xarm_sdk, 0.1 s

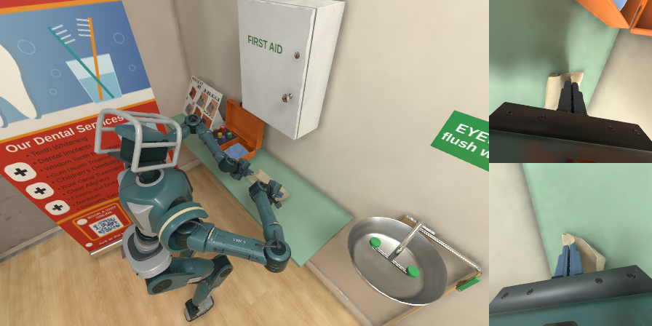R 530 -199 39, 71 0 -71, -70 -15 -70, 2. L 507 17 38, 71 0 -71, 71 0 71, 2. Base. Camera -4 -684 935, 41 60 -69, 81 -59 -4
right.set_servo_cartesian([530.4, -198.8, 38.9, -135.4, -5.8, -84.0])
right.set_gripper_position(14)
left.set_servo_cartesian([507.2, 16.7, 38.4, 135.1, 0.1, 89.9])
left.set_gripper_position(13)
base.move(0.0, 0.0, 0.0)

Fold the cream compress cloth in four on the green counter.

right.set_servo_cartesian([525.9, -199.1, 30.2, -135.4, -5.8, -84.0])
right.set_gripper_position(0)
left.set_servo_cartesian([501.5, 17.1, 28.9, 135.0, 0.0, 90.0])
left.set_gripper_position(1)
base.move(-0.1, 0.1, 0.0)
